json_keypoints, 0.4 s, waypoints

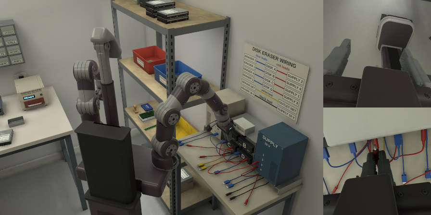R 366 -453 148, 24 -24 -94, -70 -71 0, 9. L 323 258 241, 0 0 -100, 0 -100 0, 94. Base. Camera -995 -553 1138, 81 29 -51, 31 -95 -4
{"right": {"points": [337.4, -424.6, 261.3, 376.2, -442.8, 148.3, 355.8, -463.5, 148.3]}, "left": {"points": [322.8, 257.8, 361.1, 322.7, 200.8, 241.1, 322.7, 314.8, 241.2]}, "base": [0.0, 0.0, 0.000]}

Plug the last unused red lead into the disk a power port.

{"right": {"points": [346.8, -430.5, 260.7, 382.7, -451.7, 147.8, 368.7, -466.0, 147.8]}, "left": {"points": [322.4, 257.6, 361.3, 322.4, 200.6, 241.2, 322.4, 314.6, 241.3]}, "base": [0.1, 0.0, 0.000]}
